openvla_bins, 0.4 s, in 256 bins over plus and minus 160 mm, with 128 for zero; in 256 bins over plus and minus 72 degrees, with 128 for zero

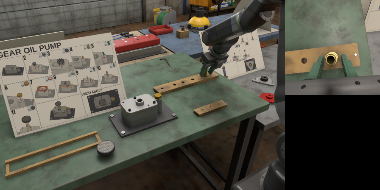R 299 -105 1122, -14 58 80, 91 -24 34, 39. Camera 1401, -3 -84 -54

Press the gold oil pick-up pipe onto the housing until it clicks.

128 128 128 128 128 128 19
